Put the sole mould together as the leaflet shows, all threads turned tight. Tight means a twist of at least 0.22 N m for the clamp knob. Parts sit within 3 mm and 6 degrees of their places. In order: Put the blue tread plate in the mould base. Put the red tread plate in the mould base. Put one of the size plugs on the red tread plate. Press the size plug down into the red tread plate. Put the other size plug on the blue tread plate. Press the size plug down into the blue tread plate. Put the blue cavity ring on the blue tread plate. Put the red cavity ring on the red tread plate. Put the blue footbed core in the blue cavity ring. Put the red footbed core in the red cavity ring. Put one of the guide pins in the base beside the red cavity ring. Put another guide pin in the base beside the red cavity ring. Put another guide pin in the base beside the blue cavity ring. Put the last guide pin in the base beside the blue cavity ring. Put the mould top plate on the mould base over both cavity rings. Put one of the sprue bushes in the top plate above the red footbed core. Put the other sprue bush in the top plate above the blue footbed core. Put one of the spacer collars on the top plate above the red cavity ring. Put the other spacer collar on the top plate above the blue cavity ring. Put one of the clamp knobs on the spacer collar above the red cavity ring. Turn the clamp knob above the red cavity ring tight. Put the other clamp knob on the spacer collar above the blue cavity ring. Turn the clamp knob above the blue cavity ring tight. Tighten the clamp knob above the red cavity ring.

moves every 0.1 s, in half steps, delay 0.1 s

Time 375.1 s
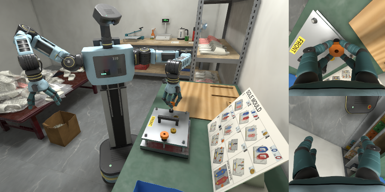C528 R366599424500600500597500524111t519434631i519566631m481566631r481434631e329523487 L535615440500600500587500549012t519513630i519484630m481485631r481514630e566567510

L500500503i501529484m501531482r501472484
Lt499482492i501528484m501531482r501472484
Li501528484m501531483r501472484
Li501528484m501531483r501472484
Li501528484m501531482r501472484
Li501528484m501531482r501472484
Li501528484m501531482r501472484
Li501528484m501531482r501472484
Li501528484m501531482r501472484
Li501528484m502531482r502472484
Li502528484m502531483r502472484
L500500500500496500500i502528484m502531483r502472484
L500500500500492500500i502529484m502531482r502472484
L498502501500484500500i502529484m502531482r502472484
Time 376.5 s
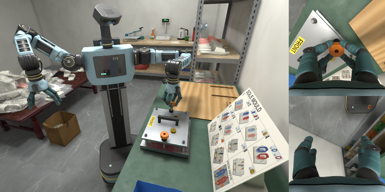C528 R366599424500600500597500524111t519434631i519566631m481566631r481434631e329523487 L535616440500600500587500549012t519513630i519485630m481485631r481514630e566567510

L500504503500474500500i502529484m502531482r502472484
L500506503500470500500i502528484m502531483r502472484
L500506503500470500500i502529484m502531483r502472484
L498504501500476500500i502529484m502531482r502472484
L498504501500482500500i502529484m502531482r502472484
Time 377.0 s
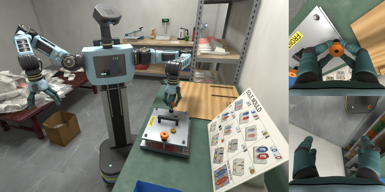C528 R366599424500600500597500524111t519434631i519566631m481566631r481434631e329523487 L535617440500600500578499562012t519513630i519485630m481485631r481514630e566567510

L498506501500488500500i502529484m502531482r502472484
L501510502i502529484m502531483r502472484
L500512503i502529484m502531483r502472484
L500514503i502529484m502531482r502472484
L500512503i502529484m502531483r502472484
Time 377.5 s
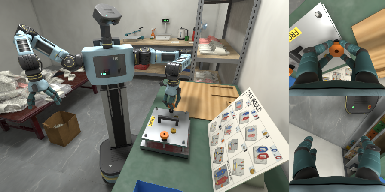C528 R366600424500600500597500524111t519434631i519566631m481566631r481434631e329523487 L535618440500600501573499569012t519513630i519485630m481485631r481514630e566567510

L500512503i502529484m502531483r502472484
L500510503i502529484m502531483r502472484
Li502529484m502531483r502472484
L500498503i502529484m502531483r502472484
Li502529484m502531483r502472484
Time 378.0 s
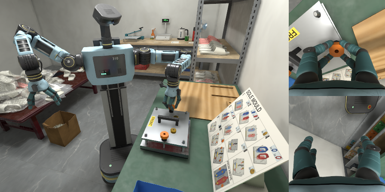C528 R366599424500600500597500524111t519434631i519566631m481566631r481434631e329523487 L535620440500600500573500569012t519513630i519485630m481485631r481514630e566568510

Li502529484m502531483r502472484
Li502529484m502531483r502472484
Li502529484m502531483r502472484
Li502529484m502531483r502472484
L498500501500510500500i502529484m502531483r502471484
L498500501500550500500i502529484m502531483r502471484
L498500501501594502500i502529484m502531483r502471484
L500502503501628502500i502529484m502531483r502471484
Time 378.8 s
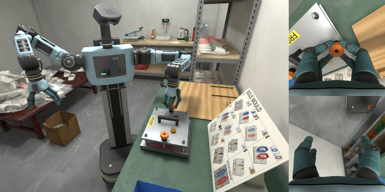C528 R366599424500600500597500524111t519434631i519566631m481566631r481434631e329523487 L535620440500600500581500559012t519513630i519485630m481486631r481514630e566568510

L500502503501644502500i502529484m502531483r502471484
L500502503500648500500i502529484m502531483r502471484
L500500503500650500500i502529484m502531483r502471484
L500500503500650500500i502529484m502531483r502471484
L500500503500650500500i502529484m502531483r502471484
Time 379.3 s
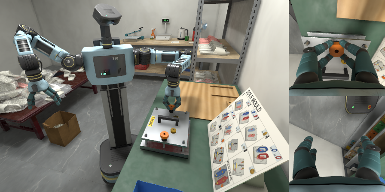C528 R366600424500600500597500524111t519434631i519566631m481566631r481434631e329523487 L535620440500600500594500467012t519513630i519485630m481486631r481514630e566568510

L500502503500650500500t498482493i502529484m502531483r502471484
L500502503500650500500i502529484m502531483r502471484
L500500503500650500500i502529484m502531483r502471484
L500500503501650502500i502529484m502531483r502471484
L500500503501650502500t499482492i502528484m502531483r502471484
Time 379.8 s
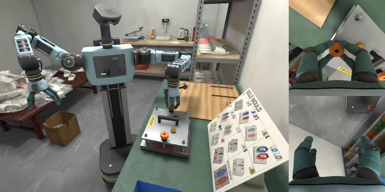C528 R366600424500600500597500524111t519434631i519566631m481566631r481434631e329523487 L535620440500600500521500402013t519513631i519485630m481485631r481514630e566569510

L500502503500652500500i502529484m502531483r502471484
L500502503500652500500i502529484m502531483r502471484
L500500503500652500500i502529484m502531483r502471484
L500500503501650502500i502529484m502530483r502471484
L500500503501650502500i502529484m502530483r502471484
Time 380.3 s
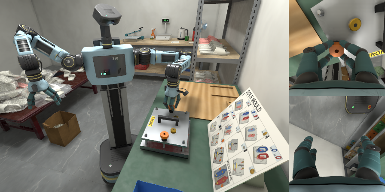C528 R366600424500600500597500524111t519434631i519566631m481566631r481434631e329523487 L535620440500600501427501432012t519513631i519485630m481486631r481514630e566569510

L500502503501650502500i502529484m502530483r502471484
L500500503498650501500i502529484m502530483r502471484
L500500503498650501500i502529484m502530483r502471484
L500500503501650502500i502529484m502530483r502471484
L501502502501650502500i502529484m502530483r502471484
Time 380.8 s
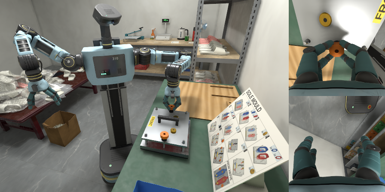C528 R366600424500600500597500524111t519434631i519566631m481566631r481434631e329523487 L535620440500600500404500526012t519513631i519485630m481486631r481514630e566570510

L501500502500650500500i502529484m502530483r502471484
L500500503500650500500i502529484m502530483r502471484
L500500503500650500500i502529484m502530483r502471484
L500502503501652502500i502529484m502530483r502471484
L500502503501640502500i502529484m502530483r502471484
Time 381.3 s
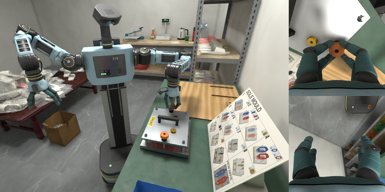C528 R366600424500600500597500524111t519434631i519566631m481566631r481434631e329523487 L535620440500600501472500596012t519513631i519485630m481486631r481514630e566570510

L500502503500602500500i502529484m502530483r502471484
Li502529484m502530483r502471484
Li502529484m502530483r502471484
Li502529484m502530483r502471484
Li502529484m502530483r502471483
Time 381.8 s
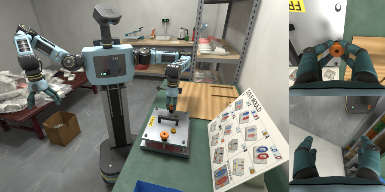C528 R366600424500600500597500524111t519434631i519566631m481566631r481434631e329523487 L535620440500600500526499597012t519513631i519485630m481486631r481514630e566570510

L500500503500500500500i502529484m502530483r502471483
Li502529484m502530483r502471483
Li502529484m502530483r502471484
Li502529484m502530483r502471483
Lt498482492i502529484m502530483r502471483
L500498503i502529484m502530483r502471483
Li502529484m503530483r502471483
Li502529484m503530483r502471484
Li502529484m503530483r502471483
L500500503500498500500t499488495i502520490m502521490r502480490
L500500503500494500500t500497499i500505498m500505498r500495498
L498502501500488500500t500502500i500498500m500498500r500502500
L500502500500484500500t500504500i500497500m500497500r500504500
